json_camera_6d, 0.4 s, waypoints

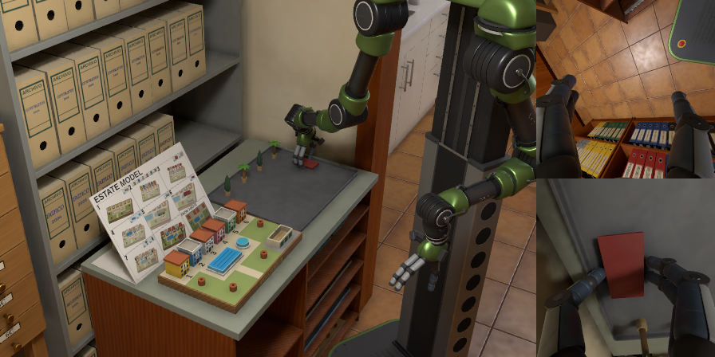R 147 -69 2603, 0 86 52, -57 42 -71, 54, tips 0 -36 145, 12 35 146, -12 35 146. L 398 290 1782, -38 88 28, 79 15 60, 126, tips 0 75 145, 12 -74 147, -12 -74 147. Base. Camera 2095, 0 -85 -52
{"right": {"position": [0.147, -0.069, 2.603], "rotation": [0.822, 0.296, -0.486, -0.569, 0.423, -0.705], "gripper": 0.054, "thumb": [0.000, -0.036, 0.145], "index": [0.012, 0.035, 0.146], "middle": [-0.012, 0.035, 0.146]}, "left": {"position": [0.398, 0.290, 1.782], "rotation": [-0.489, -0.450, 0.747, 0.785, 0.145, 0.602], "gripper": 0.126, "thumb": [0.000, 0.075, 0.145], "index": [0.012, -0.074, 0.147], "middle": [-0.012, -0.074, 0.147]}, "base": [0.000, 0.000, 0.000]}

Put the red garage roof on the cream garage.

{"right": {"position": [0.147, -0.069, 2.602], "rotation": [0.827, 0.294, -0.479, -0.562, 0.425, -0.709], "gripper": 0.034, "thumb": [0.000, -0.027, 0.144], "index": [0.012, 0.028, 0.146], "middle": [-0.012, 0.028, 0.146]}, "left": {"position": [0.398, 0.291, 1.781], "rotation": [-0.489, -0.451, 0.747, 0.786, 0.144, 0.602], "gripper": 0.126, "thumb": [0.000, 0.075, 0.145], "index": [0.012, -0.074, 0.147], "middle": [-0.012, -0.074, 0.147]}, "base": [0.000, 0.000, 0.000]}
